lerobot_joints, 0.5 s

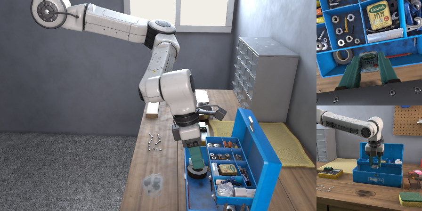R joints 36 78 105 102 121 80 -99, 454 -564 117, 19 -19 -96, -71 -71 0, 37. Torso joints 560. Camera -74 -990 575, 61 68 -40, 75 -67 0
{"j1.pos": 36.1, "j2.pos": 78.3, "j3.pos": 105.4, "j4.pos": 101.6, "j5.pos": 120.6, "j6.pos": 79.8, "j7.pos": -99.1, "grip.pos": 39, "t1.pos": 560.3}

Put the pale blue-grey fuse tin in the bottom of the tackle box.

{"j1.pos": 38.2, "j2.pos": 72.1, "j3.pos": 110.2, "j4.pos": 92.4, "j5.pos": 125.4, "j6.pos": 72.9, "j7.pos": -96.9, "grip.pos": 34, "t1.pos": 560.5}
